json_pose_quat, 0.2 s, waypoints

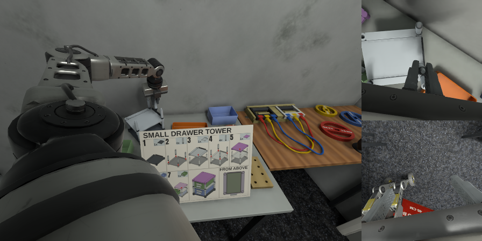R 358 -428 353, 0 0 -100, 0 -100 0, 110. L 336 675 183, 5 32 -95, 98 -18 -1, 13. Base. Head 56 40. Camera 88 71 592, 43 63 -64, 83 -56 0
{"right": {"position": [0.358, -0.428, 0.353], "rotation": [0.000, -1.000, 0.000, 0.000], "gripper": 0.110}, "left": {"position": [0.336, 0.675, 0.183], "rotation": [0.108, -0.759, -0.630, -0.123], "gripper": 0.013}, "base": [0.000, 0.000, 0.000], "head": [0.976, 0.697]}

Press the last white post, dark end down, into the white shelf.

{"left": {"position": [0.274, 0.697, 0.178], "rotation": [0.114, -0.765, -0.619, -0.135], "gripper": 0.000}, "head": [0.974, 0.697]}
